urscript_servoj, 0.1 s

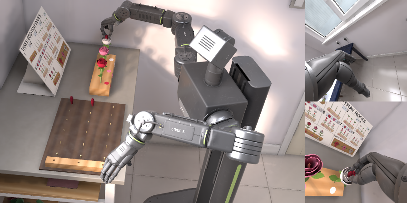R joints 80 112 -84 77 89 -51 10, 291 -752 200, 0 0 -100, 74 -67 0, 11, tips 12 25 105, 21 49 106, 5 49 105, -8 34 55, -18 33 50. L joints -18 131 32 118 93 -65 73, 484 272 353, 0 0 -100, -94 -34 0, 81, tips 13 10 103, 18 -89 104, 3 -90 105, -11 -90 102, -24 -88 86. Torso joints 688. Base. Camera 726 1116 1402, -28 -71 -65, -95 29 10
servoj([1.3890, 1.9497, -1.4590, 1.3438, 1.5465, -0.8865, 0.1703]) # right
rq_move(220) # right
set_thumb([0.012, 0.025, 0.105]) # right
set_index([0.021, 0.049, 0.106]) # right
set_middle([0.005, 0.049, 0.105]) # right
set_ring([-0.008, 0.034, 0.055]) # right
set_little([-0.018, 0.033, 0.050]) # right
servoj([-0.3067, 2.2903, 0.5654, 2.0577, 1.6219, -1.1380, 1.2818]) # left
rq_move(0) # left
set_thumb([0.013, 0.010, 0.103]) # left
set_index([0.018, -0.089, 0.104]) # left
set_middle([0.003, -0.090, 0.105]) # left
set_ring([-0.011, -0.090, 0.102]) # left
set_little([-0.024, -0.088, 0.086]) # left
set_torso([0.688])
set_base([0.000, 0.000, 0.0000])

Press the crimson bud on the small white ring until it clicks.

servoj([1.3891, 1.9494, -1.4602, 1.3434, 1.5469, -0.8854, 0.1701]) # right
rq_move(229) # right
set_thumb([0.013, 0.025, 0.104]) # right
set_index([0.020, 0.048, 0.105]) # right
set_middle([0.005, 0.044, 0.105]) # right
